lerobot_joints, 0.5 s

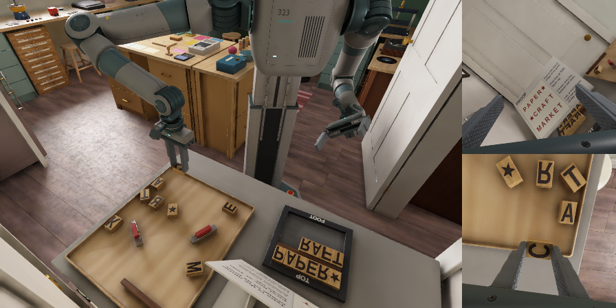R joints 59 79 -94 135 -119 71 94, 341 -397 921, 0 0 -100, -54 -84 0, 44. L joints -42 14 -4 137 111 -21 36, 359 127 1059, 83 -54 15, -32 -67 -67, 128. Torso joints 848. Base. Camera 968 -223 1530, -75 1 -66, 0 100 2
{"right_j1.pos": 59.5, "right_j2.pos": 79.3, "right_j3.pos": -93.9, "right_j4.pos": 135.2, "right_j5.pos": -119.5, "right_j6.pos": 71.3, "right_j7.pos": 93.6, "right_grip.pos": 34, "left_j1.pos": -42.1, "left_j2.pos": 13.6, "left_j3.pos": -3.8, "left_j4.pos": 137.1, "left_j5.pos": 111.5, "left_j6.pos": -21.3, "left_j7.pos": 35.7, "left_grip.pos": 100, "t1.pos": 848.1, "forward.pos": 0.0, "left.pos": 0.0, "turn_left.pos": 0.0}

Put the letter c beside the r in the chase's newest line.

{"right_j1.pos": 68.6, "right_j2.pos": 53.6, "right_j3.pos": -95.0, "right_j4.pos": 127.4, "right_j5.pos": -114.0, "right_j6.pos": 80.9, "right_j7.pos": 72.1, "right_grip.pos": 26, "left_j1.pos": -42.1, "left_j2.pos": 13.7, "left_j3.pos": -3.9, "left_j4.pos": 137.2, "left_j5.pos": 111.3, "left_j6.pos": -21.1, "left_j7.pos": 35.8, "left_grip.pos": 100, "t1.pos": 847.9, "forward.pos": 0.0, "left.pos": 0.0, "turn_left.pos": 0.0}
